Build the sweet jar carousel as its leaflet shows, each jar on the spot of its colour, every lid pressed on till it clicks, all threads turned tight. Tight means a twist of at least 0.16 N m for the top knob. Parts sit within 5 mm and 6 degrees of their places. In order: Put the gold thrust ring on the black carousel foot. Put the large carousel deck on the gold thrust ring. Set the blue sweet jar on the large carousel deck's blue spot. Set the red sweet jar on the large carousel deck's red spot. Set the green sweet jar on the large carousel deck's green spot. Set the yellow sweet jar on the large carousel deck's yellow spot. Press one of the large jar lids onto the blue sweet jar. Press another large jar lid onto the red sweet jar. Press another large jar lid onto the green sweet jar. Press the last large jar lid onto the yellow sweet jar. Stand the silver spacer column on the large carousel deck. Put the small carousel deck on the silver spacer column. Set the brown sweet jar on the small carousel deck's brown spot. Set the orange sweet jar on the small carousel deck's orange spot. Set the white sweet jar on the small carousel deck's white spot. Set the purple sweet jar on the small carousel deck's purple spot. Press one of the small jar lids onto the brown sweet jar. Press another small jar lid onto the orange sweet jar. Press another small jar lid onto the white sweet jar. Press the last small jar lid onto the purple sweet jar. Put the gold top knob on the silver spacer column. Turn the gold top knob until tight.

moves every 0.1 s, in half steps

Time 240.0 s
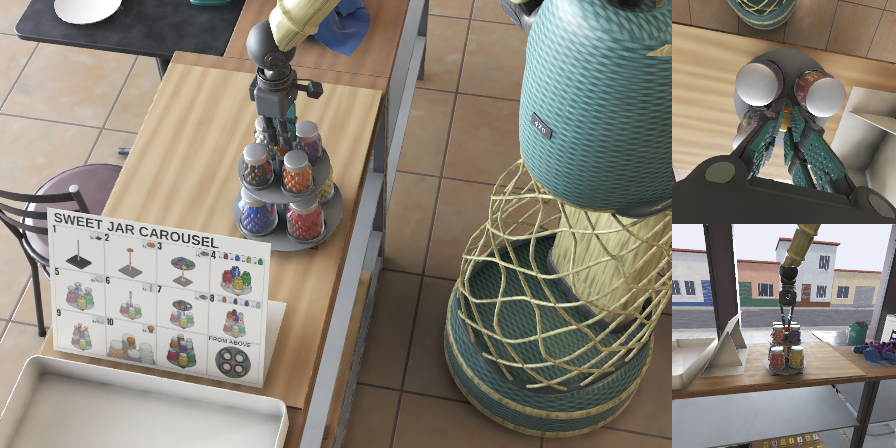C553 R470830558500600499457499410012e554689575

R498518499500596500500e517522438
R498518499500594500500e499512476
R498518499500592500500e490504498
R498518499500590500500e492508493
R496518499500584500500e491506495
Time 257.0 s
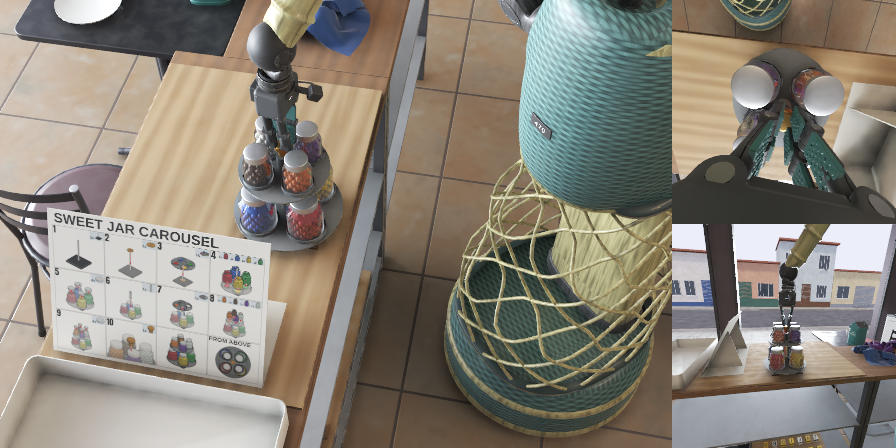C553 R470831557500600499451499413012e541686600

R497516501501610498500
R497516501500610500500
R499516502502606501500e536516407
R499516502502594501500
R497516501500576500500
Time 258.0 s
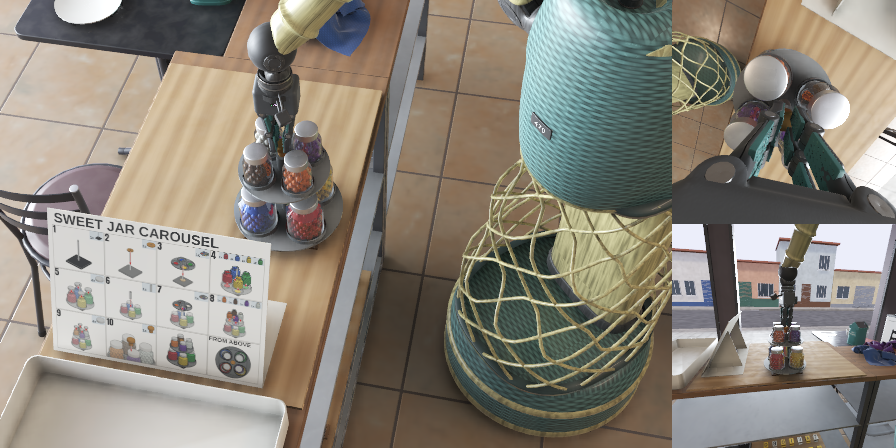C553 R470831557500600500400500509012e554689572

R499494502500496500500
R499492502500472500500
R500492500500444500500
R499496502500418500500
R497500501500402500500
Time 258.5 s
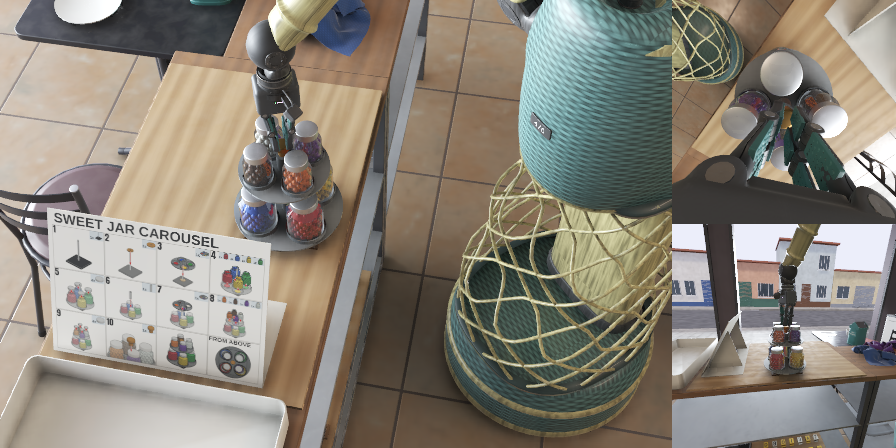C553 R470830558500600500405500470012e551687582

R500500500499396502500e455490590
R501500498499394502500
R500500500501394503500
R500500500502394501500e451508588
R501500498500394500500
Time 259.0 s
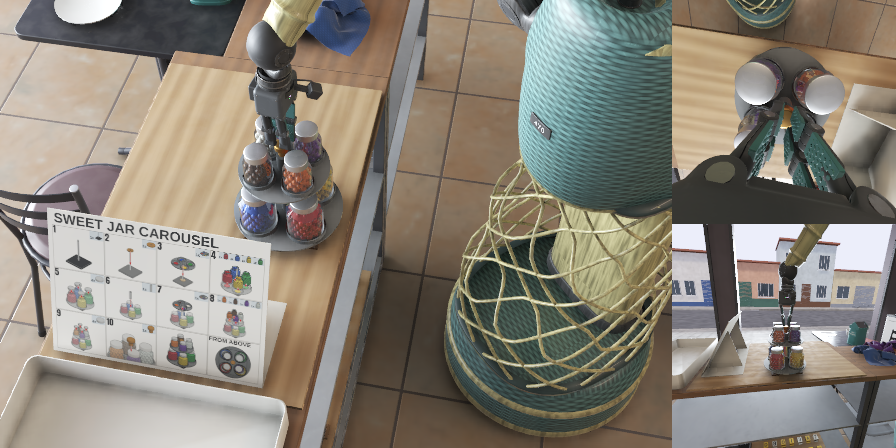C553 R470830557500600500473500404012e539686605

R500500500500394500500
R501500503500394500500
R503500499500394500500
R501500498500396500500e448534585
R500500500500396500500
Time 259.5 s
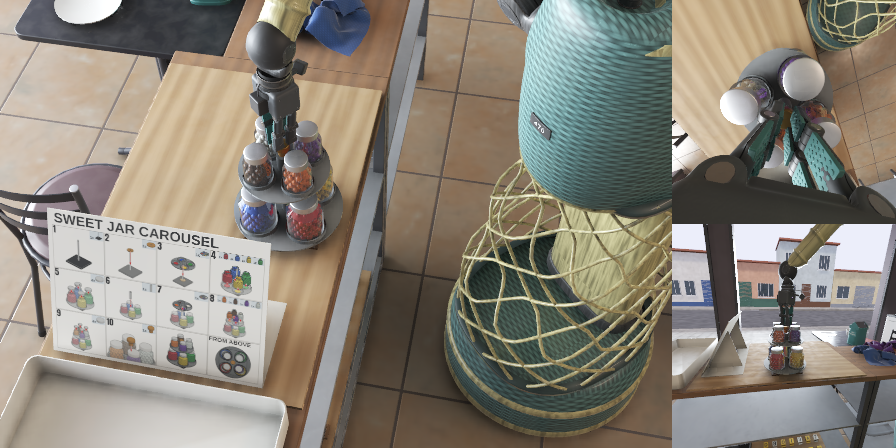C553 R470830557500600500567500425012e525692629

R499500502499394502500
R500502500499394502500
R501500498500394500500e449552571
R501500498502394501500
R500502500500394500500e453556561
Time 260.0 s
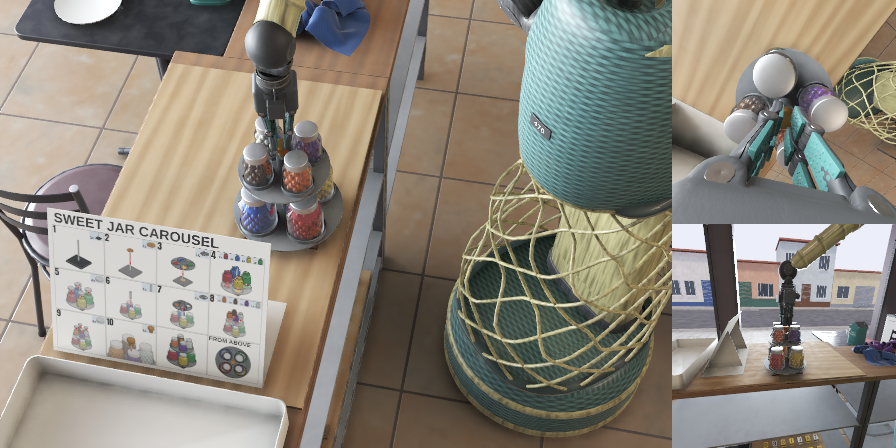C553 R469830558500600500599500516012e512705648

R502500501499394502500
R502500501499394502500
R501500498500396500500e462556543
R501502498500410500500
R500504500500428500500
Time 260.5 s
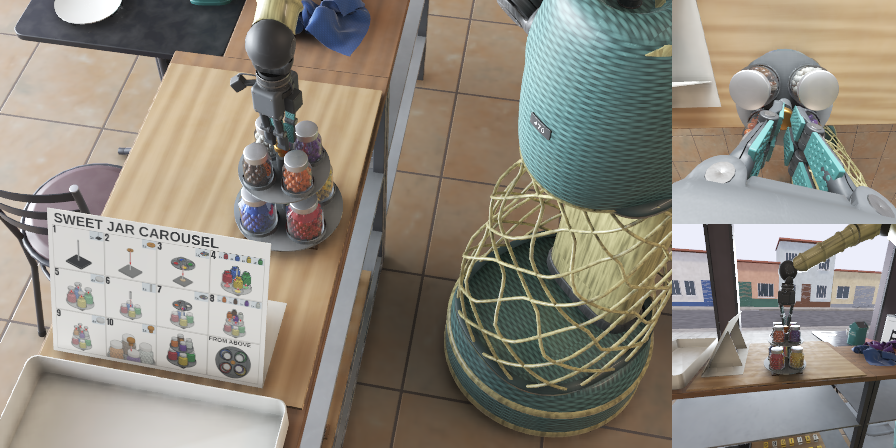C553 R469830558500600500544500590012e503719661

R502512501500458500500
R503520499500492500500
R501518498500528500500e500496489
R501516498500558500500e508482479
R501516498501584498500
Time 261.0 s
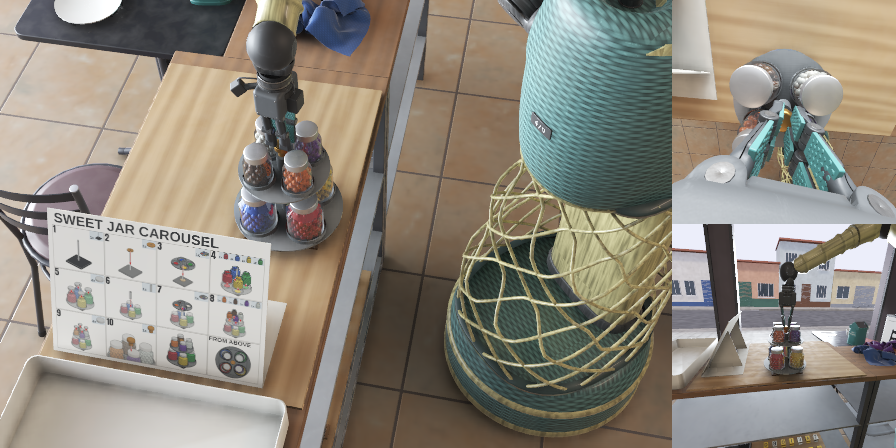C553 R470831558499600500546501589012e502719660

R501516498501602498500
R499516497501608498500e530450449
R499516497500610500500e532452444
R497516497500610500500
R496516499500610500500
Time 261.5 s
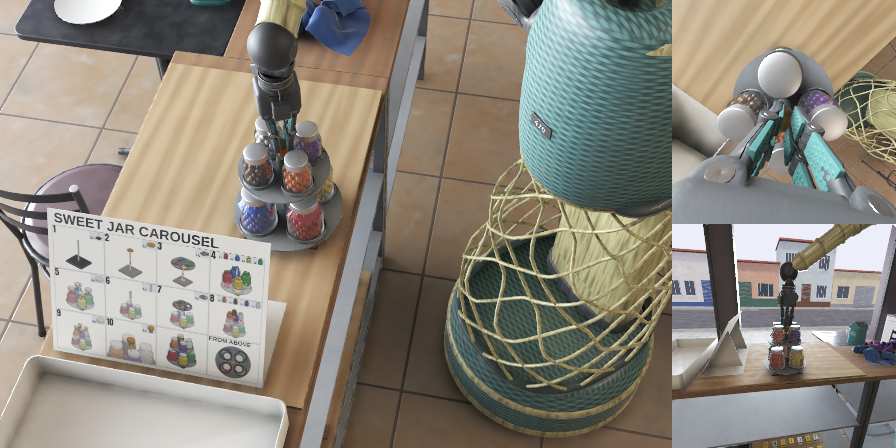C553 R470831558500600500599500512012e511706648

R496516499500610500500
R496516499500610500500
R496516499500610500500e542460418
R496516499500610500500
R496516500500610500500
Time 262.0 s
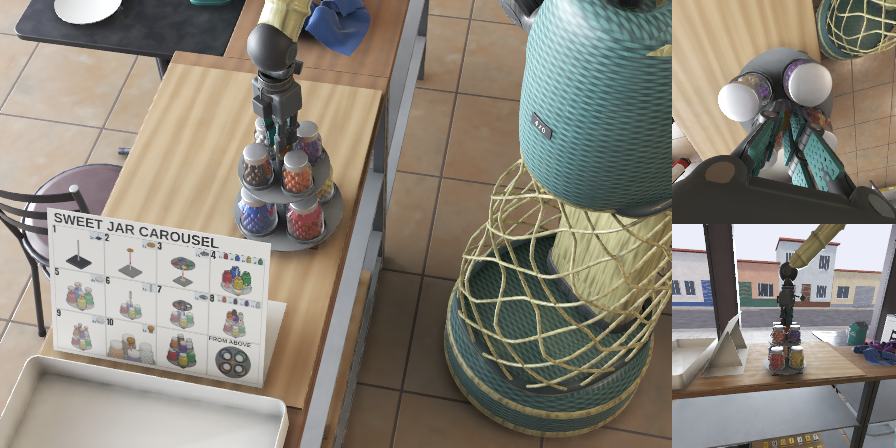C553 R470831557500600499564499423012e524693629

R496516500501610498500
R496516500503610499500
R496516500502610501500e545482404
R497516501502610501500
R497516501500610500500
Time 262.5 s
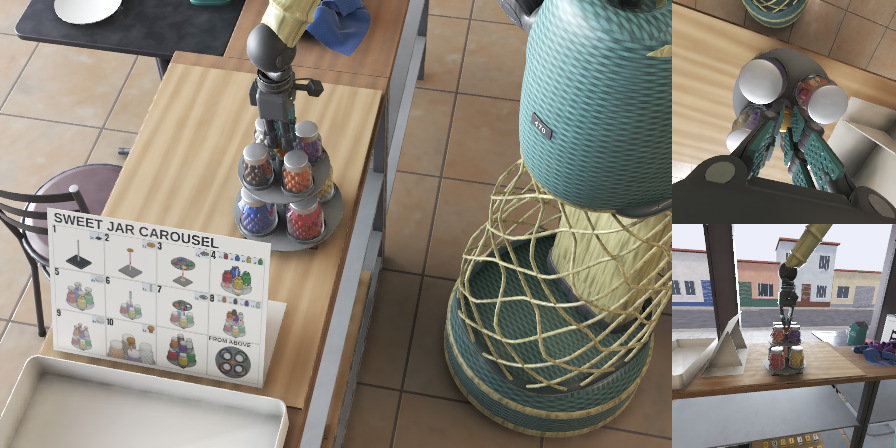C553 R470831557500600499470500405012e537687606

R497516501500610500500
R497516501502610501500
R497516501503610499500e539510404
R497516503503606499500e534514410
R499516504500594500500
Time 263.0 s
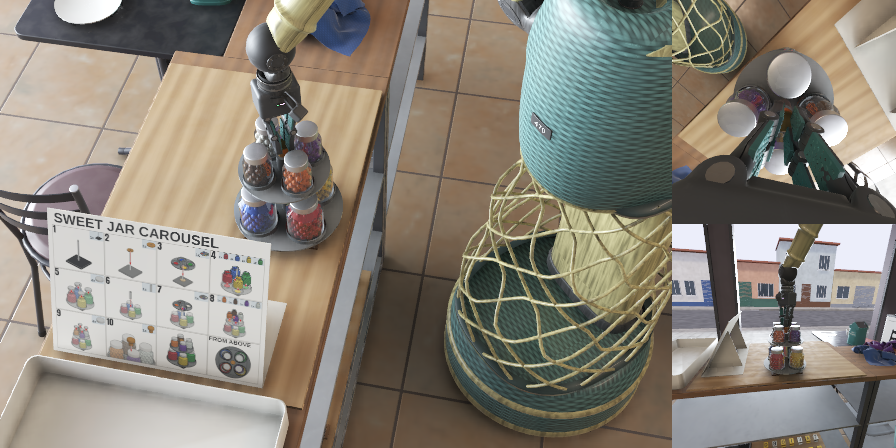C553 R470831557501600500404500473012e549687583

R499516502502576501500
R499516502502544501500
R499516502502516501500
hold
hold
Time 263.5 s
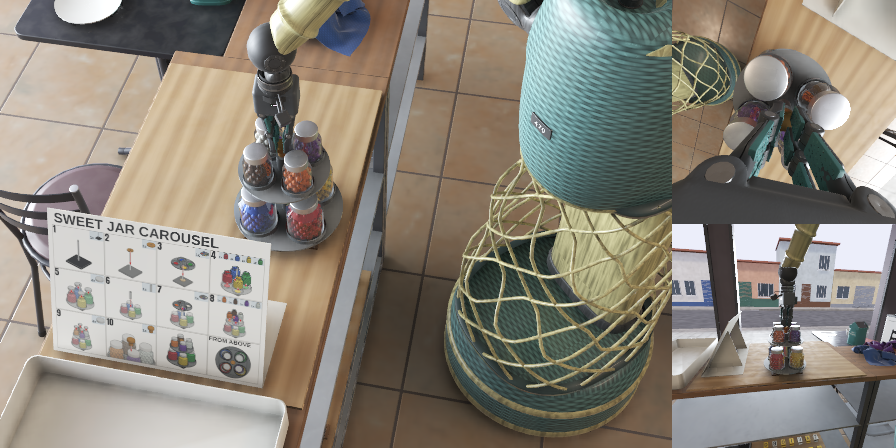C553 R470831557500600500400500508012e553689574

R499504502
R499494502500498500500
R499492502500474500500
R499494502500444500500
R499498502499418502500
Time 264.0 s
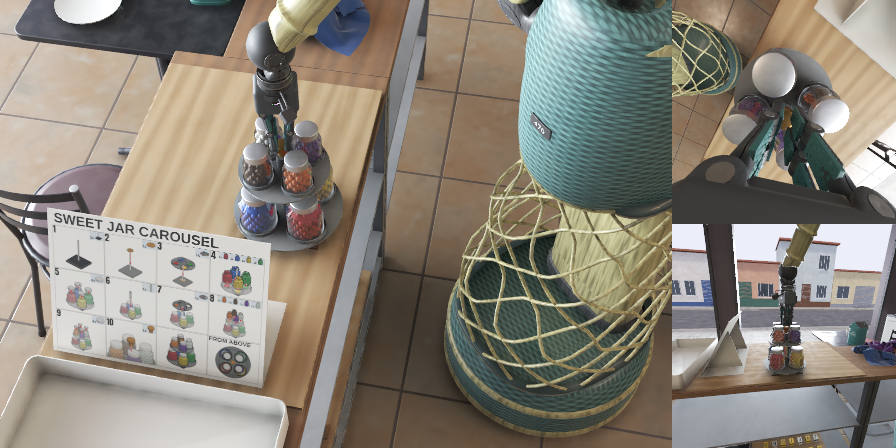C553 R470830558500600500401500487012e552687579

R500500500499402502500e459486585
R500498500500396500500
R500498500502394501500
R501500498502394501500e453504589
R501500498500394500500
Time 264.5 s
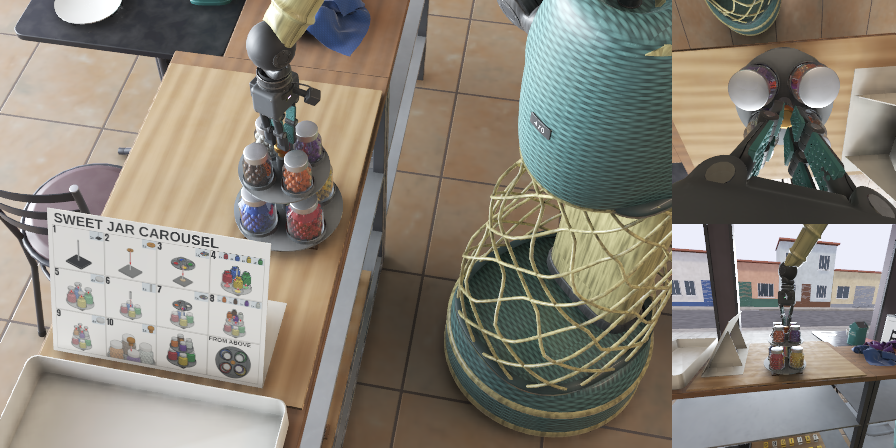C553 R470830557500600501454500411012e540686602

R500500500500394500500
R500502500500394500500
R501502498500394500500
R500500500499394502500
R500500500499394502500e449534588
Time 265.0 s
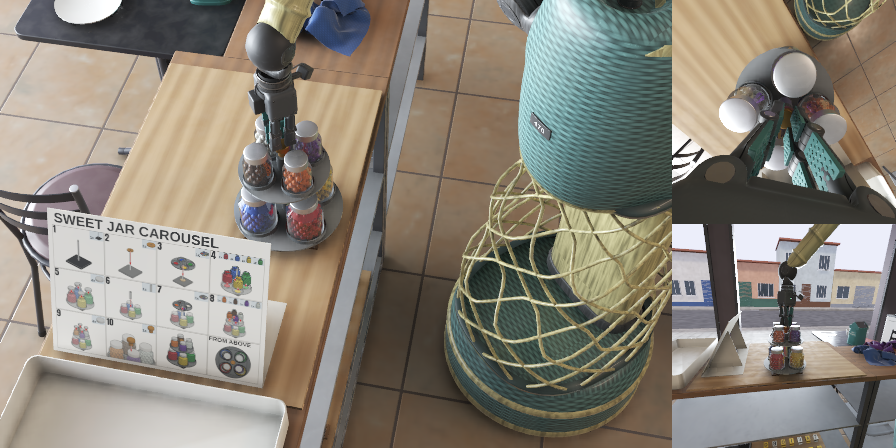C553 R469830557500600500551500414012e527691625

R502500501500394500500
R500500500500394500500
R500500500500394500500
R503500499500394500500e450552569
R503500499500394500500
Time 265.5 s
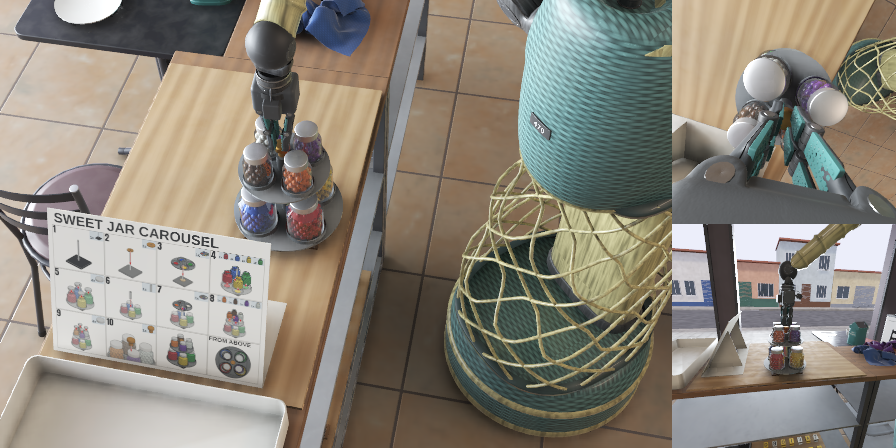C553 R470830558500600500600500496012e514703646

R500502500499394502500
R500502500499394502500e460556553
R501500498502394501500
R500500500502394501500e463556541
R501500498500394500500
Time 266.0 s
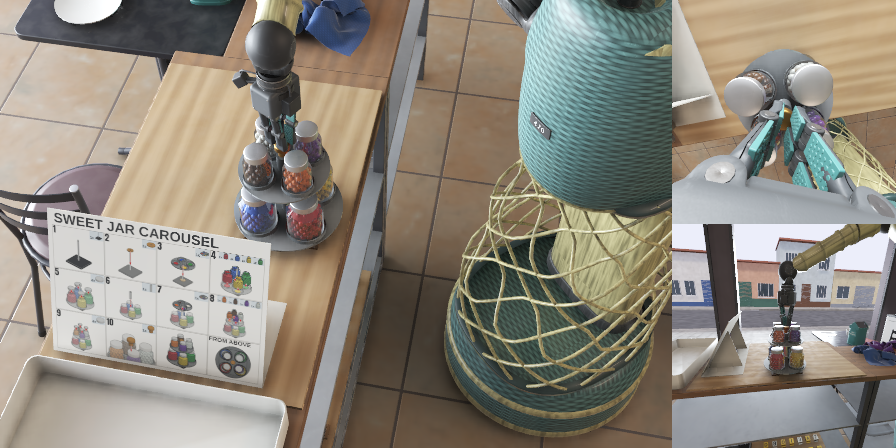C553 R469830558500600500557500582012e503718659

R502500501500394500500
R502500501500394500500e473548530
R501500498499396502500
R501502498500408500500
R503502499500428500500e484532515
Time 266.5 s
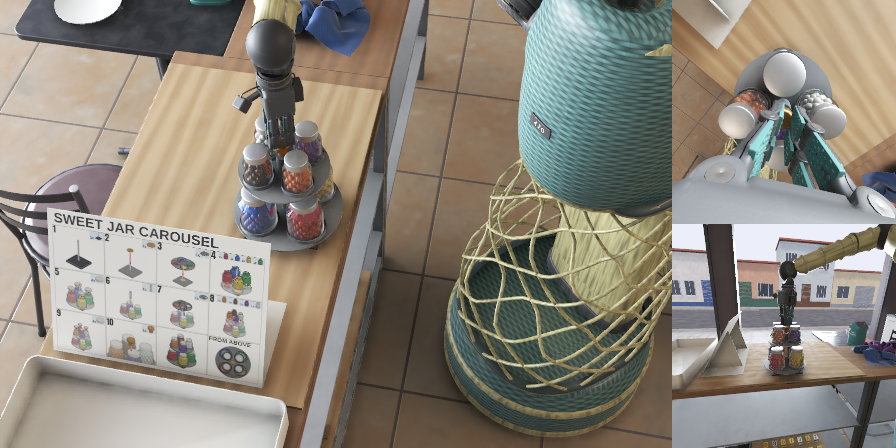C553 R470830558500600500466500594012e497729667

R501512498500460500500
R500522500500490500500
R500518500500526500500
R500518500500558500500
R500518500501586498500e512474481
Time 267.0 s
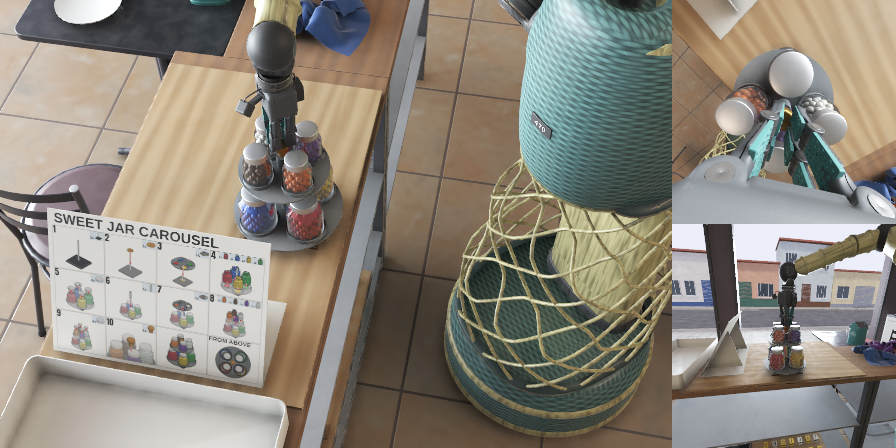C553 R470831558499600500468500595012e496730667

R500518500501602498500e516468474
R499518497501608498500e518460469
R498516499501610498500e522454464
R498516499500610500500e524452460
R496516499500610500500
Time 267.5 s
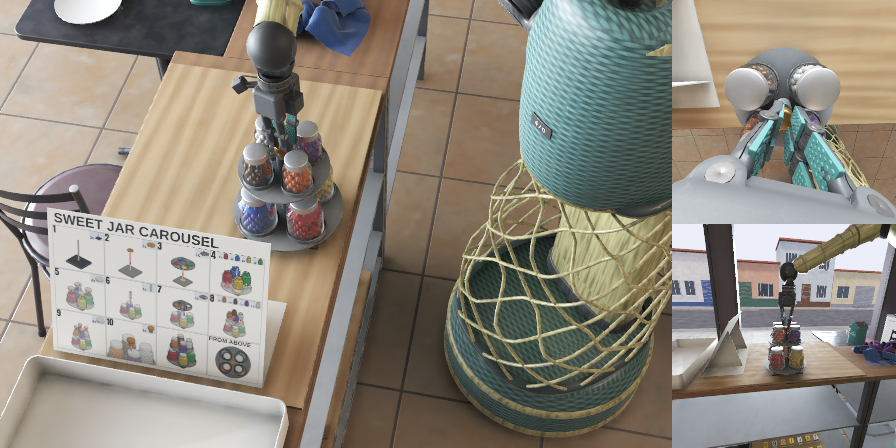C553 R470831558500600500560500580013e502719660

R496516499501610498500
R496516499501610498500
R496516500500610500500e536450441
R496516500502610501500e537452437
R496516500500608500500
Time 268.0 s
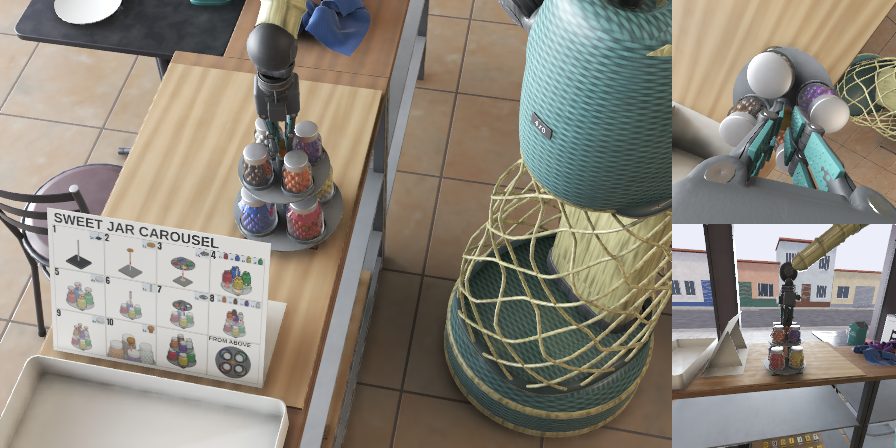C553 R470831557500600499600500493012e512705646

R496516500500610500500
R497516501501610498500
R497516501503610499500e544458412
R497516501502610501500e545464410
R497516501500610500500
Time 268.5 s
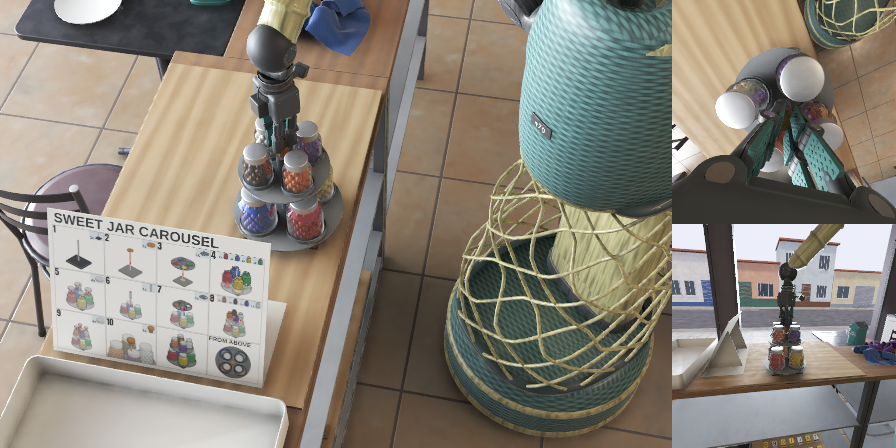C553 R470832557500600500548500412012e525692627

R497516501500610500500
R497516501501610498500
R499516502501610498500
R499516502500608500500e541492411
R500516500500594500500
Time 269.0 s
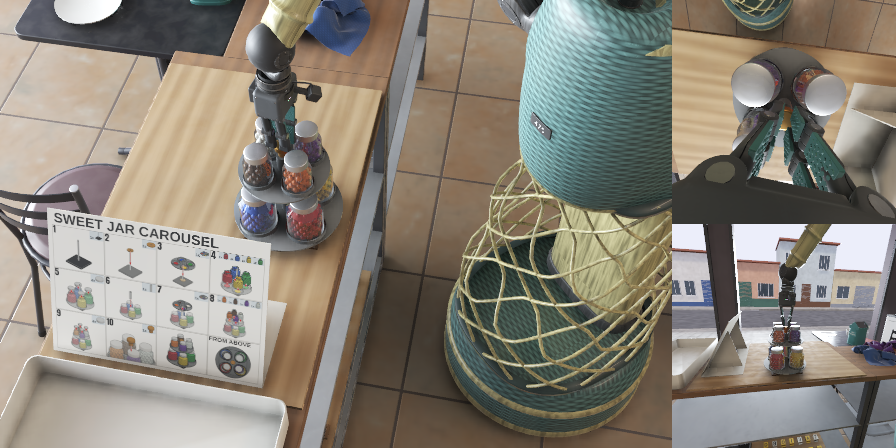C553 R470831558500600500453500412012e538687604

R500516500500576500500
R501516498500546500500
hold
hold
R501502498
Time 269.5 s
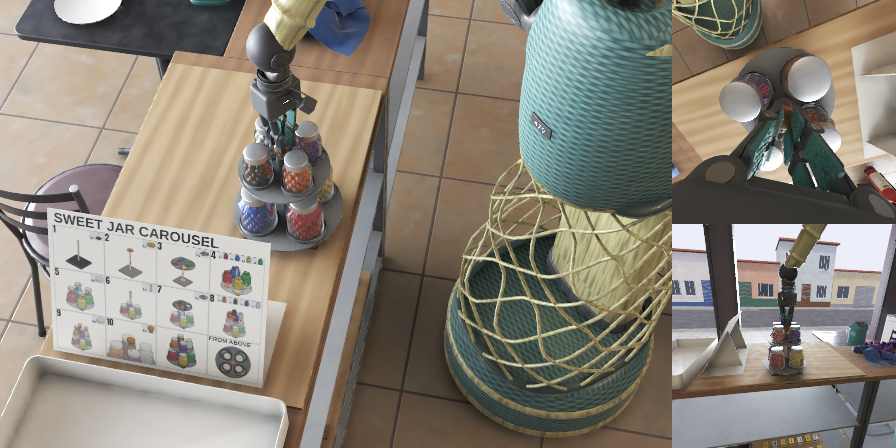C553 R470832558500600500425500434012e543686595

R501492498500502500522
R501490498
hold
hold
hold
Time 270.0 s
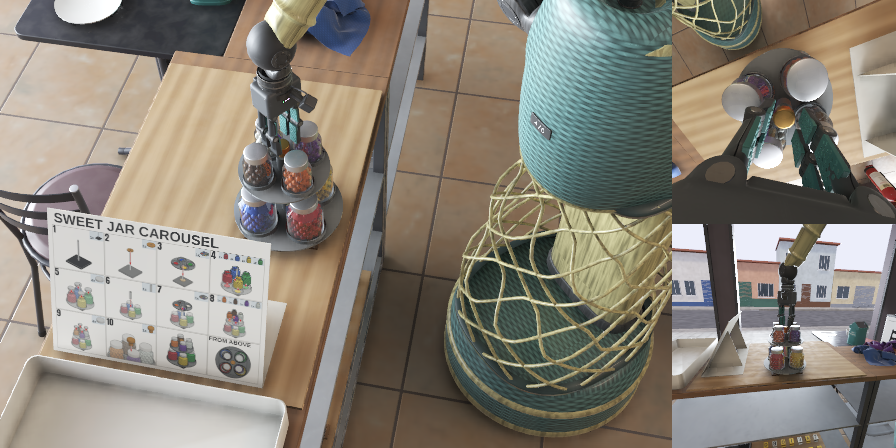C553 R470830558500600500425500434034e544686596

R500510500
R500518500
R500520500
R500516500
R500510500
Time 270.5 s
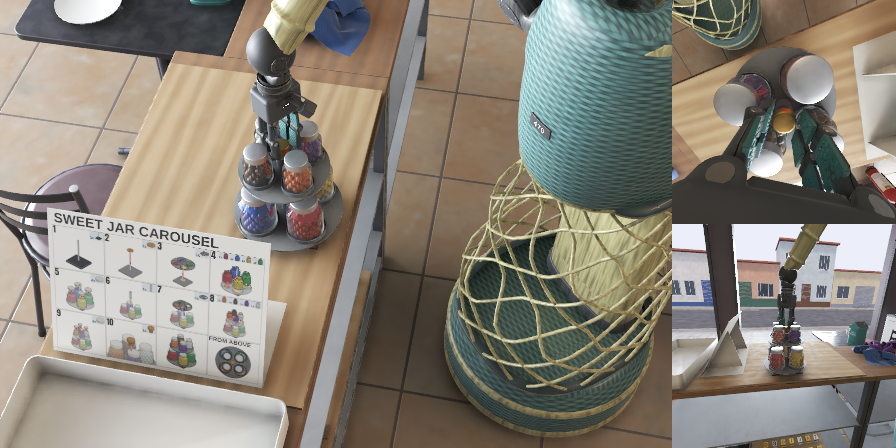C553 R470834558500600500425500434034e542687594

hold
hold
R500500500500500500486
hold
hold
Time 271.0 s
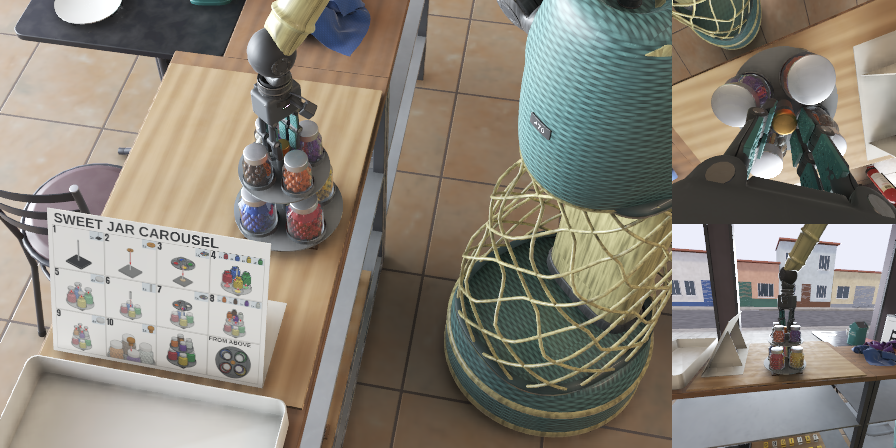C553 R470834558500600500425500434030e541687594

hold
hold
R501500498500508500500
R501500498500516500500
R501500498500524500500
R498500499499528502500
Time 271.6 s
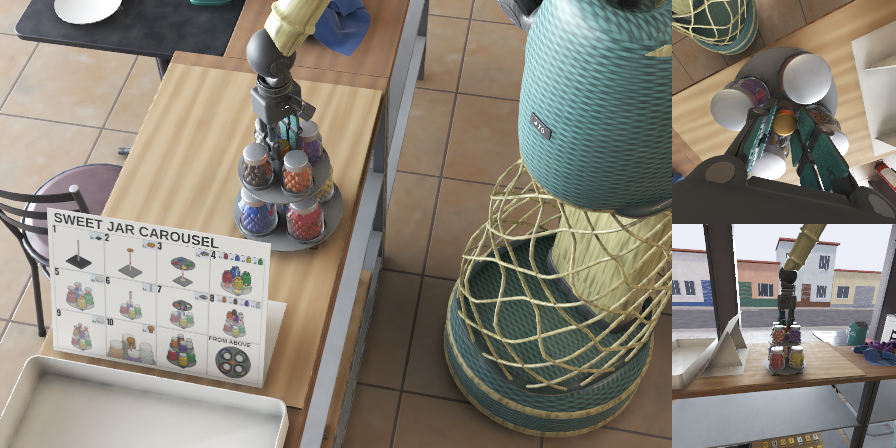C553 R470834558501600500419500442029e542687592

R498500499499530502500
R498500499500530500500e512500481
R498500499500528500500
R497500501499522502500
R497500501499514502500
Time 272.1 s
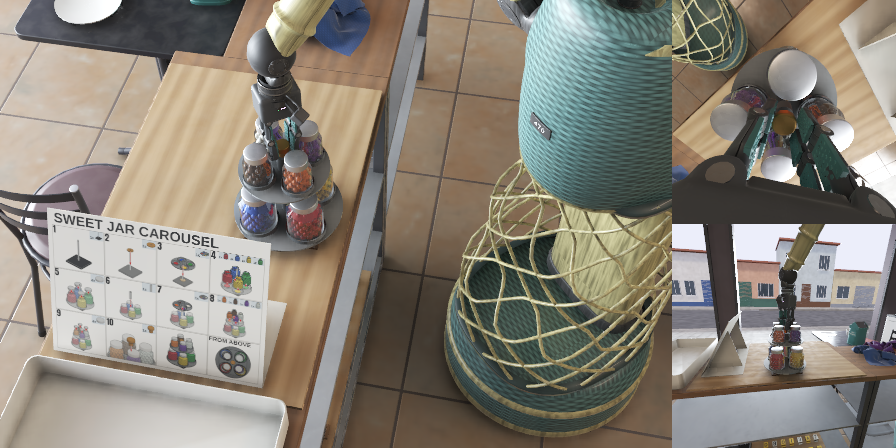C553 R470834557500600499407500463029e545687587

hold
hold
R497502501502502501510
R497502501502502501504
R498502499500498500500
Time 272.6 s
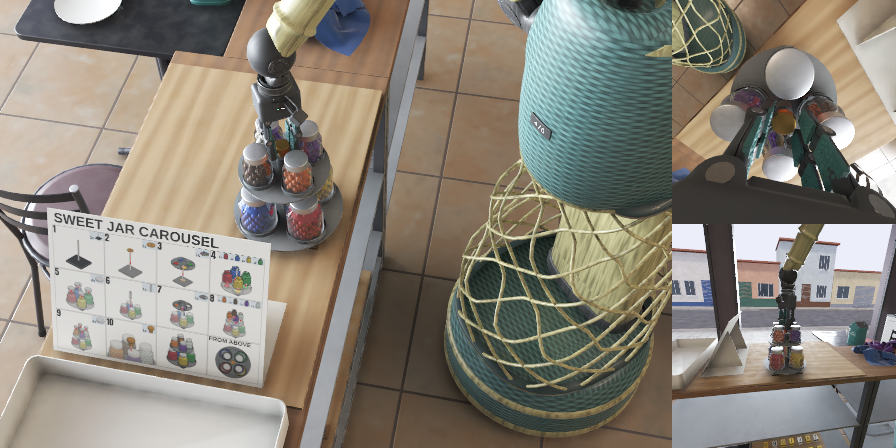C553 R470834558500600500406500466033e545688586

R500500500500488500500
R500500500499478502500
R500500500499468502500
R500500500500462500500
R500500500502464501500
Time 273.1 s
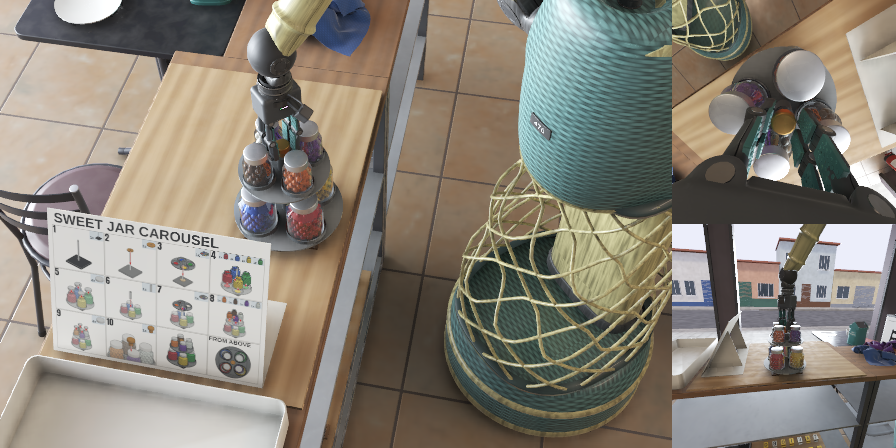C553 R469834558500600499416500445033e543687591

R502500501502472501500
R503500499500484500500
hold
hold
R500498500500500500487
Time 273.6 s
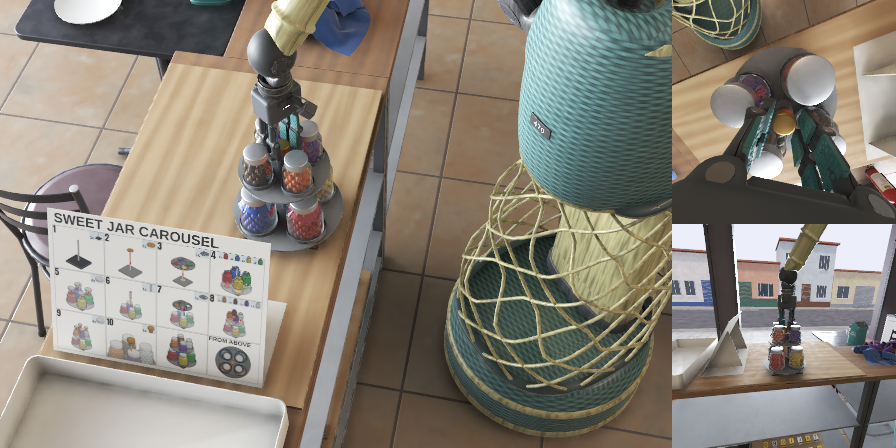C553 R470835558500600500425500434033e541687594

hold
hold
hold
R500500500500502500500
R500500500500508500500
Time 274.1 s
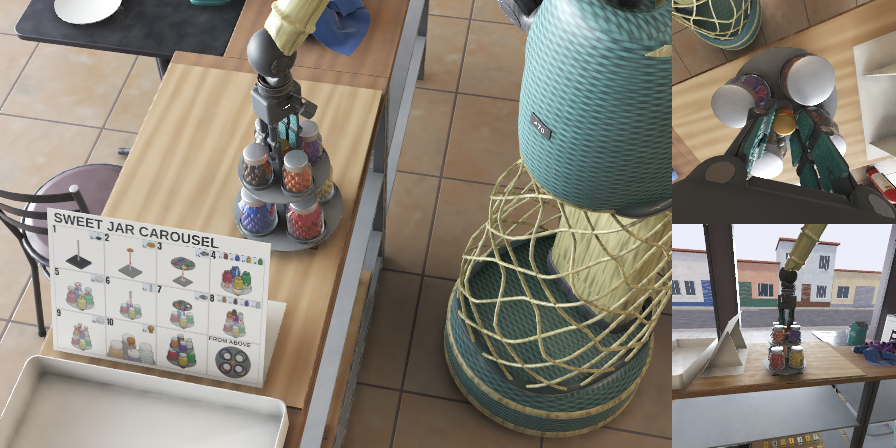C553 R470834558500600500424500435029e541687594

R500500500500516500500
R498500499500524500500e508500486
R498500499499528502500
R497500501499532502500
R497500501502532501500
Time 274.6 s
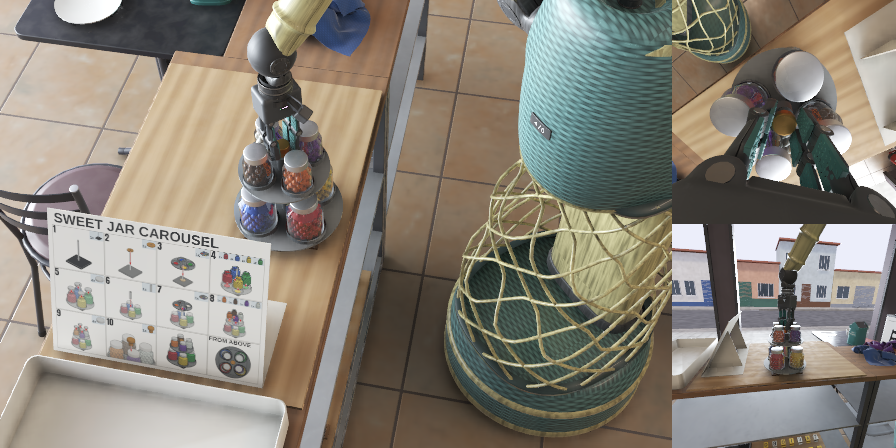C553 R470834557500600499411500454029e543687590

R498500499502528501500
R497500501500522500500
R497502501499514502500
hold
hold
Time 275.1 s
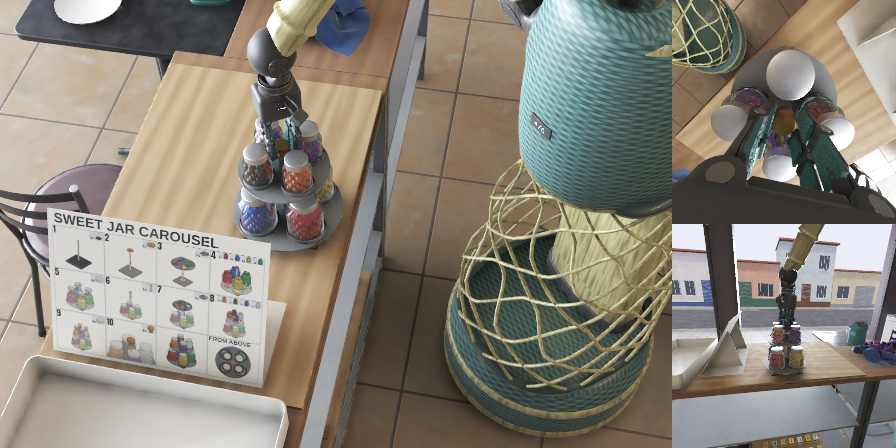C553 R470834557500600500406500465029e546688586

R497502501500502500510
R497502501500502500505
hold
hold
R503498499
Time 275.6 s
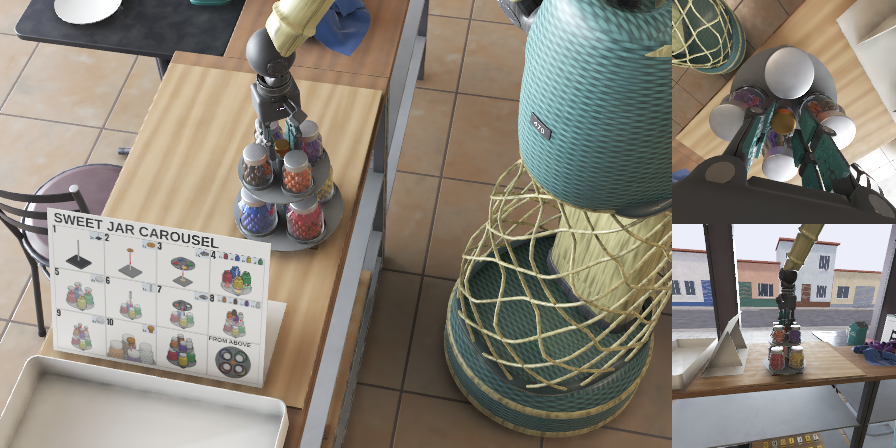C553 R470834558500600500406500466034e545688586

R501488498
R500478500
R502476501
R502480501
R500488500
